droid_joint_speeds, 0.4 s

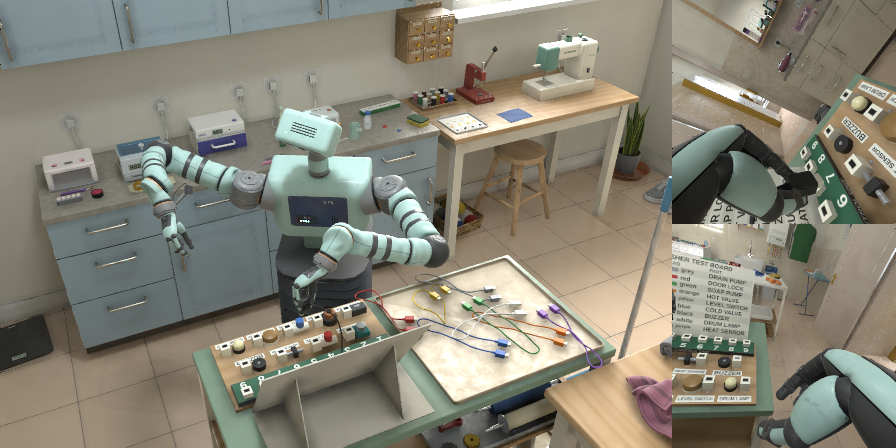R joints 92 122 -66 121 140 -59 47, 433 -328 247, 0 50 -87, 100 0 0, 15, tips 12 20 105, 13 59 106, 5 36 62. L joints 87 47 -48 104 84 -81 41, 573 19 180, 31 -1 -95, -58 79 -20, 6, tips 13 -26 104, 13 -51 105, 5 -38 53. Torso joints 185. Base. Camera 1896 271 1320, -83 -10 -55, -11 99 -2

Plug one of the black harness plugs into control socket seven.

[0.00, 0.00, 0.00, 0.00, 0.00, 0.00, 0.00, 0.82, 0.000, 0.000, 0.000, 0.000, 0.000, 0.000, 0.000, 0.000, 0.000, 0.03, -0.56, -0.08, -1.12, -0.35, 0.55, -0.90, 1.00, 0.000, 0.000, 0.000, 0.000, 0.000, 0.000, 0.000, 0.000, 0.000, 0.000, 0.000, 0.000, 0.000]
